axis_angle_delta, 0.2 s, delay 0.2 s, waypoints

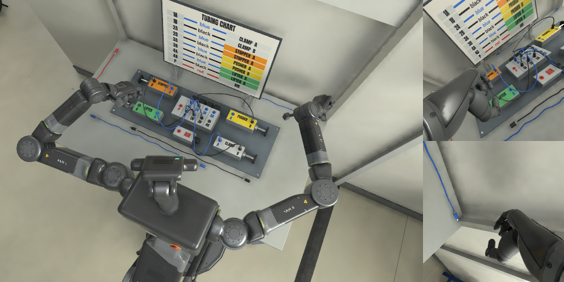R 680 -395 989, 17 -69 -71, 97 24 0, 13, tips 17 27 106, 18 67 108, 6 43 74, -10 40 66, -21 39 60. L 357 361 1026, -3 -18 -98, -99 17 0, 13, tips 18 -27 107, 18 -66 108, 7 -43 74, -10 -40 66, -22 -40 59. Base. Camera -38 -174 2094, 33 15 -93, 42 -91 0

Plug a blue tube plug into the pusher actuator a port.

right position: 2.1 0.0 -6.0; rotation: 0.82 -0.25 -0.51 0.6; gripper: 1.3; thumb: -0.1 -0.1 0.1; index: 0.0 0.1 0.0; middle: 0.0 0.0 0.0; ring: 0.0 0.0 0.0; little: 0.0 0.0 0.0
left position: 0.0 0.0 0.0; gripper: 1.3; thumb: 0.1 0.0 0.0; index: 0.0 0.0 0.0; middle: 0.0 0.0 -0.1; ring: 0.0 0.0 0.0; little: 0.0 0.0 0.0
base: 0.0 0.0 0.0
